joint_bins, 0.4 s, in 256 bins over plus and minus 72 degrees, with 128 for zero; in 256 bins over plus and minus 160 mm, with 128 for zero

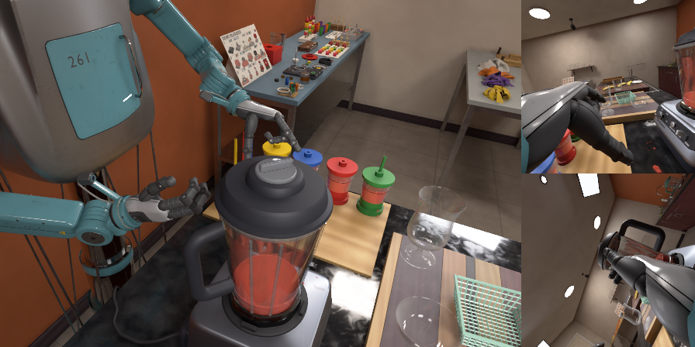R joints -15 13 -24 99 19 39 90, 382 -105 298, 46 73 51, 82 -57 8, 0, tips 65 95 80, 23 80 105, 5 84 111. L joints 20 41 -52 121 -13 -51 96, 461 103 242, 43 -51 -75, -90 -23 -36, 73, tips 15 13 123, 16 -106 123, 7 -44 74. Torso joints 569. Base. Camera 660 -559 651, -26 79 -56, 93 35 5

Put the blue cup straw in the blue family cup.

128 128 128 128 128 128 128 0 128 128 128 128 128 128 128 128 128 128 128 128 128 128 128 128 192 128 128 128 128 128 128 128 128 128 128 116 126 145
